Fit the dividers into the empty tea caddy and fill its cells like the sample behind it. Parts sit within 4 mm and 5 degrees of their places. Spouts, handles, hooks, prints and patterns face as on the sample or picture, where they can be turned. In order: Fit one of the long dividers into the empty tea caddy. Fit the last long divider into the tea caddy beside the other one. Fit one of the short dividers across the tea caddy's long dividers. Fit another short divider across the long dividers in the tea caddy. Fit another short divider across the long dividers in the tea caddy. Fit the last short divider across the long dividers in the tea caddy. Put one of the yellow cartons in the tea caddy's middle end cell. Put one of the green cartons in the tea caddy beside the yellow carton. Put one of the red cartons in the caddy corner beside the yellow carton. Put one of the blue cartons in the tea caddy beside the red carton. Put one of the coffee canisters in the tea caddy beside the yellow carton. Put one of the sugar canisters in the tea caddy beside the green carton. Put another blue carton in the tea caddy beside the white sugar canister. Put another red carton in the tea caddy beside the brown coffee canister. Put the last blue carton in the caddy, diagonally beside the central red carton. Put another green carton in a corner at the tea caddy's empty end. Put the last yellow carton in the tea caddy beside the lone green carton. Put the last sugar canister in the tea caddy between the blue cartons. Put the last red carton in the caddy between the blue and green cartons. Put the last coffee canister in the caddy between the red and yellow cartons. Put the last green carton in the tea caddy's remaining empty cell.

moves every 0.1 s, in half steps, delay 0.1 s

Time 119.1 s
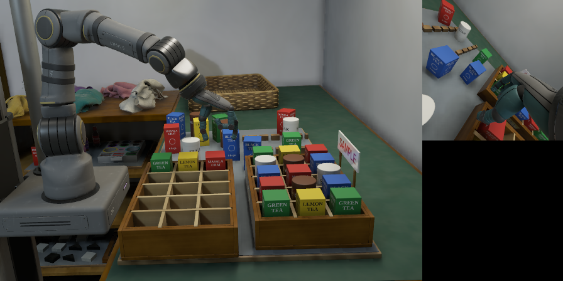C518 R502575489500600500600500498034t513507604i512572605m505536562e407514522

R525502619e497508542
R525504614e499508536
R523506603500498500500e501508530
R517510577e505506521
R511514549e504504512
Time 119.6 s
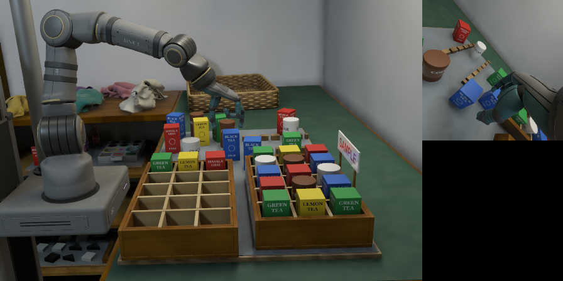C518 R507576514500600500600500500034t513507604i512572605m505536562e407516532

R506512524e505502504
Re502500501
hold
hold
R501510498
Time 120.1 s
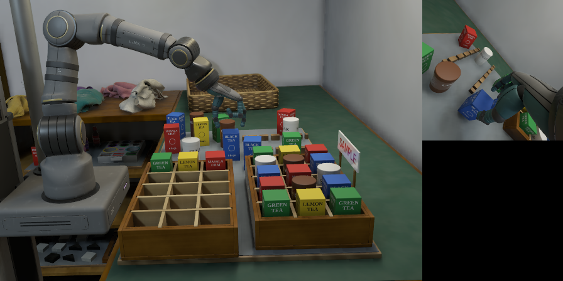C518 R509578521500600500600500501034t513507604i512572605m505536562e407516534

R501522496500498500500t500504500i500497500
R501530496t500506500i500495500
R501530496t500506500
R501522498t500505500i500495500
Rt500504500i500495500
